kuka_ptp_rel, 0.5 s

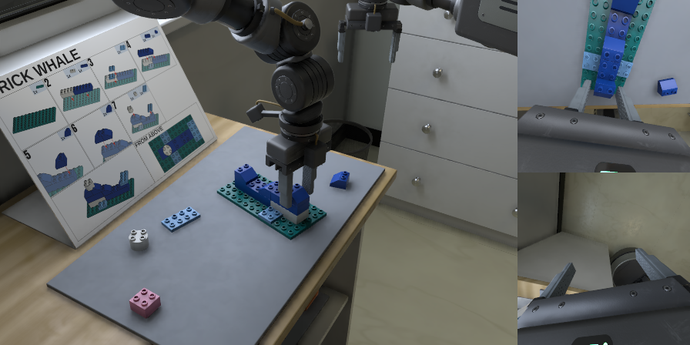R joints 35 -4 -3 67 -6 -102 46, 619 -204 125, 0 0 -100, -59 -81 0, 110. L joints 71 29 -122 114 -57 -31 0, 348 216 67, 0 0 -100, 16 -99 0, 46. Torso joints 865. Base. Camera -245 713 637, 68 -47 -56, -57 -82 0

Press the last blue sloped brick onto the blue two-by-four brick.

R: PTP_REL {A1 0.03, A2 0.04, A3 0.14, A4 -0.24, A5 -0.02, A6 0.21, A7 -0.11}
L: PTP_REL {A1 5.63, A2 -3.78, A3 2.08, A4 5.40, A5 -6.40, A6 3.63, A7 14.63}
